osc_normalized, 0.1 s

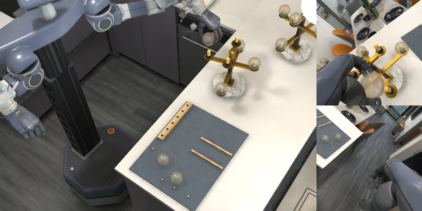R 342 -372 411, 0 0 -100, 99 15 0, 24, tips 15 20 125, 15 74 126, 6 44 75, -10 40 66, -21 40 59. L 502 476 312, 0 0 -100, -99 -14 0, 54, tips 15 -10 124, 24 -79 125, 7 -79 125, -10 -43 56, -22 -42 51. Base. Camera 1264 -625 1614, -43 41 -80, 76 65 -8

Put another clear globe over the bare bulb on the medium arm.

[0.000, 0.000, 0.000, 0.000, 0.000, 0.000, 0.50, 0.000, 0.000, 0.000, 0.000, 0.000, 0.000, 0.000, 0.000, 0.000, 0.000, 0.000, 0.000, 0.000, 0.000, 0.000, 0.004, 0.000, -0.080, 0.000, 0.000, 0.000, 0.18, 0.000, 0.000, 0.000, 0.000, 0.000, 0.000, 0.000, 0.000, 0.000, 0.000, 0.000, 0.000, 0.000, 0.000, 0.000, 0.000, 0.000, 0.000]
